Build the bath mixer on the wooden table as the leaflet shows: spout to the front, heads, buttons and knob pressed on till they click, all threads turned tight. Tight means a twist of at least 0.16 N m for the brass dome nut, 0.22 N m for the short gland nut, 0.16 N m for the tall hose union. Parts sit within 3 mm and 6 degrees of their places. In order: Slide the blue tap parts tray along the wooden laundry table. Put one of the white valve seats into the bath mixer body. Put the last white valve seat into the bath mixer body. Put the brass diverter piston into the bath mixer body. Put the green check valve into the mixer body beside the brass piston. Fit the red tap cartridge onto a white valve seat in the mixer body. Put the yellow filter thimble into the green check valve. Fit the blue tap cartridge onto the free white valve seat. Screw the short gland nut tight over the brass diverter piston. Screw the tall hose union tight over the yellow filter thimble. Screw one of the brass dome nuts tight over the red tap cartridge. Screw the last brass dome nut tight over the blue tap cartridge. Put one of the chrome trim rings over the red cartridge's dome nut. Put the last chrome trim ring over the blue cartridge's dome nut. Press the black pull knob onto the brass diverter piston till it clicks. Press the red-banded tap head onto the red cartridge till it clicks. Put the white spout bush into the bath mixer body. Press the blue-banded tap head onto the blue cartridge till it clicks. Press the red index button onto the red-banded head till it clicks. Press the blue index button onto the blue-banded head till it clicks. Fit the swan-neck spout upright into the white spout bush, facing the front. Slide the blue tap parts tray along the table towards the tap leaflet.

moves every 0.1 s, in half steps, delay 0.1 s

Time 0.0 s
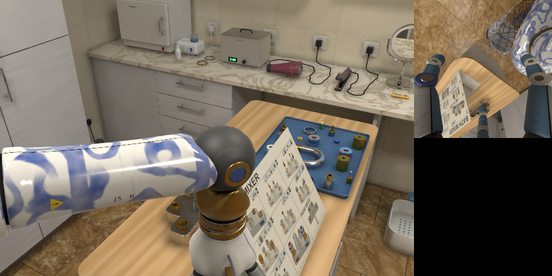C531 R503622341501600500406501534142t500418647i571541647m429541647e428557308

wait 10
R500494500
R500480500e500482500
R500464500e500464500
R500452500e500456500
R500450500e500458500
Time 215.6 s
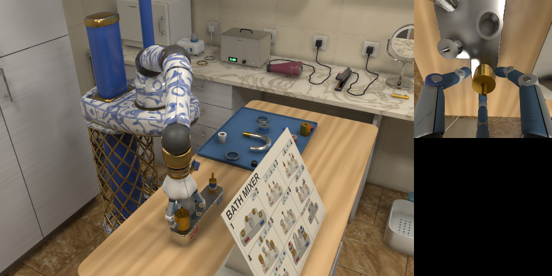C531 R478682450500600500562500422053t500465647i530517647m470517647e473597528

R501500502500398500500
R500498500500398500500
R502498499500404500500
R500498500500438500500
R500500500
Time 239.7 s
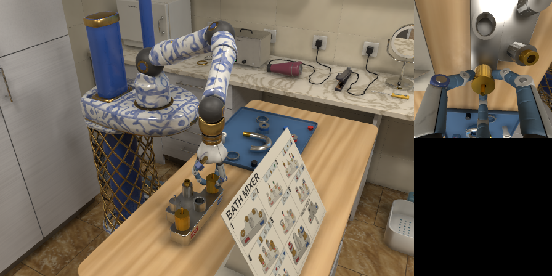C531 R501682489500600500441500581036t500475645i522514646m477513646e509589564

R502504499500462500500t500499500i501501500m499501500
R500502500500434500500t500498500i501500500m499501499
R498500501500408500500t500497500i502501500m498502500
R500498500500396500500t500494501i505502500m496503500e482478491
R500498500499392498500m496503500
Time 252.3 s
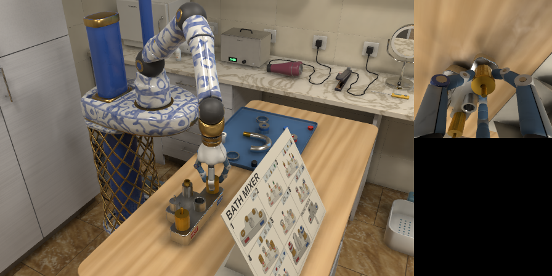C531 R501683489500600501577500436035t500475645i523513646m478513646e486571552

R498500501500608500500
R500498500501608502500
R500498500501608502500e534518516
R500500500500608500500
R500500500500608500500
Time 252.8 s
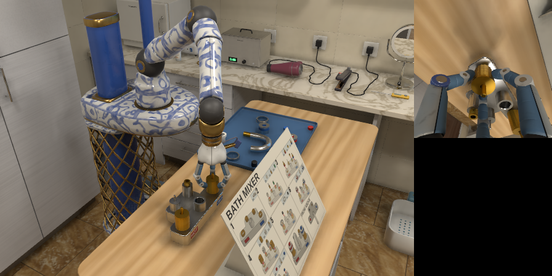C531 R501683489500600500487500401034t500475645i523513646m478512646e494575556

R500498500501608502500
R500498500501608502500
R500500500500610503500e530524515
R500500500498608501500
R500498500500608500500
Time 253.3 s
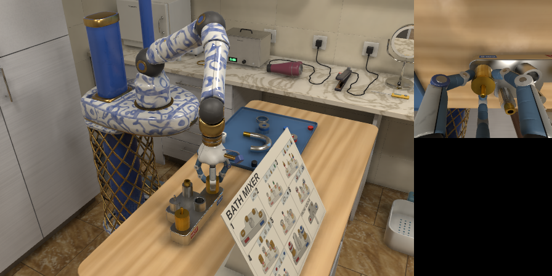C531 R501683489500600500409500458034t500475645i523513646m478512646e501580560

R500498500500608500500e524526511
R500500500501608502500
R500498500501608502500
R500498500500610500500
R500500500498602501500i471486484m529485483
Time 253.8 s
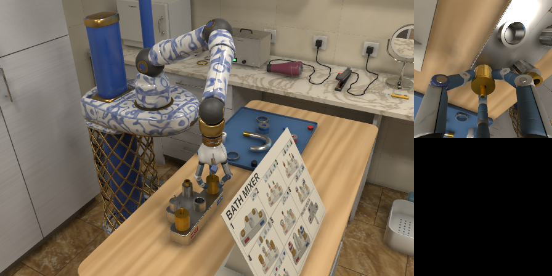C531 R501683489500600501416500554035t500475645i522513646m478512646e507586563

R500498500500564500500e515518506
hold
hold
hold
hold
hold
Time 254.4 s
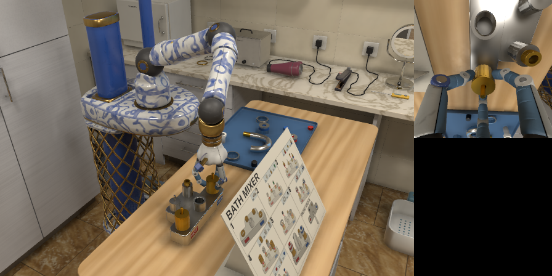C531 R501683489500600500442500582034t500475645i523513646m478513646e510590564

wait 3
R500496500500498500500t500511496i484493493m516492493
R500496500500492500500t500501500i499500500m501500500
R500498500500478500500t500499500i501500500m499500500
R500498500500464500500t500499500i501500500m499501500
R498500501500436500500t500498499i501500499m499501499
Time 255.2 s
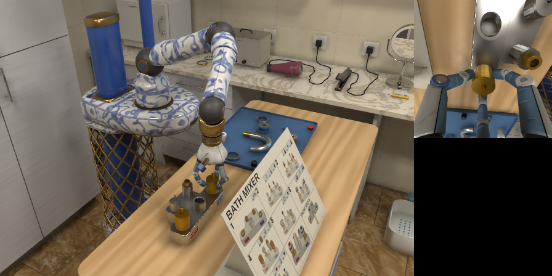C531 R501682489500600500433500574039t500473646i524515646m475513647e510589564

R498500501500408500500t500497500i502501500
R498500501499396498500t500494500i505502500m496503500
R500498500499396498500t500494501m495503501e481478492
R500498500500396500500
R500500500500394500500
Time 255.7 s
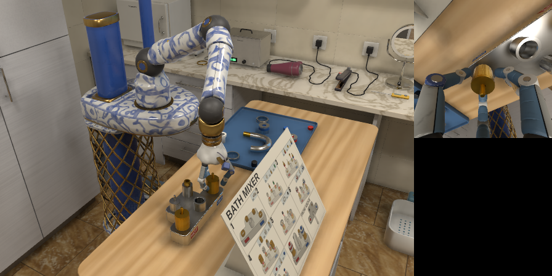C531 R501682489500600500400500498050t500467646i529517646m472516646e505584562

R498500501502394499500
R498498501500396497500
R500498500499396498500e477480490
R500498500500396500500
R500500500500394500500
